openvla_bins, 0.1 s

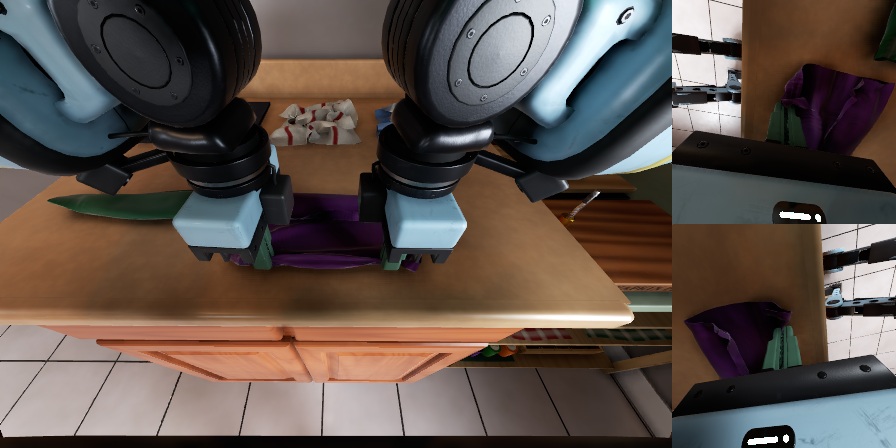R 67 41 274, 0 67 74, -2 74 -67, 2. L -90 40 275, -3 67 74, 4 -74 67, 2. Base. Head 0 49. Camera 1158, 0 -66 -75

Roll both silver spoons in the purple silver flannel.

128 121 125 128 128 128 0 128 121 125 124 127 129 9 128 128 128 128 128
